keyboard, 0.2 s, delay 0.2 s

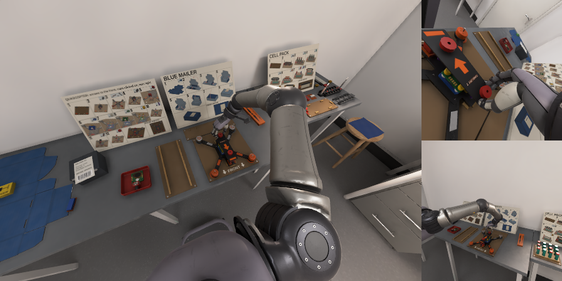R 49 593 454, 0 100 1, -89 1 -46, 31, tips 13 17 104, 20 61 106, 6 61 105, -8 34 55. Base. Head -22 55. Camera 665, 0 82 57, 100 0 0

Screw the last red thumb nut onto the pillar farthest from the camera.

> w1 q21 x8 thumb 0 4 0 index 0 -5 0 middle 0 -5 0
